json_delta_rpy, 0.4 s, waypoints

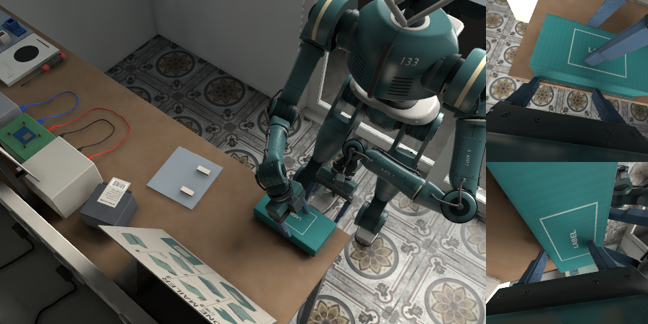R 520 16 52, -8 39 -92, -100 1 9, 78. L 424 45 20, 64 -1 -77, 0 -100 1, 100. Base. Camera 1058 285 1193, -44 -37 -82, -63 78 -2

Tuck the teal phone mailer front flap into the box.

{"right": {"position": {"x": 5.5, "y": -0.2, "z": 0.5}, "rotation": {"roll": -0.1, "pitch": 7.2, "yaw": 0.0}, "grip": 0.70}, "left": {"position": {"x": 0.1, "y": 0.0, "z": -0.3}}, "base": {"forward": 0.0, "left": -0.1, "turn_left": 0.0}}
